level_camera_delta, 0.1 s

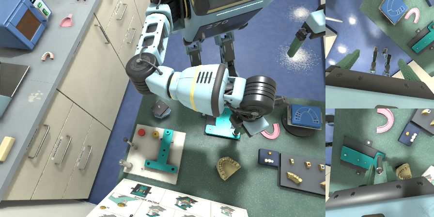R 154 632 206, 1 100 -1, 41 -1 -91, 28. L 365 519 405, 0 100 0, -97 0 -24, 110. Base. Camera 733, -14 90 41, 99 15 0

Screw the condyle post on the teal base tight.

R500500500500444500500 L500500500
